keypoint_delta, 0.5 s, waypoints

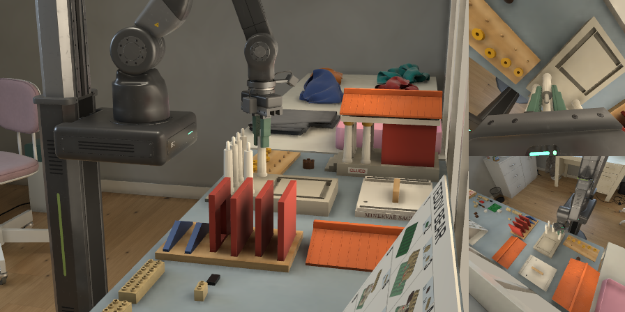R 62 398 1576, 0 100 0, 54 0 -84, 18. Base. Camera 521, 0 27 96, 100 1 0

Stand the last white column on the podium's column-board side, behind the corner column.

R501502500508500485489500515 B500500500
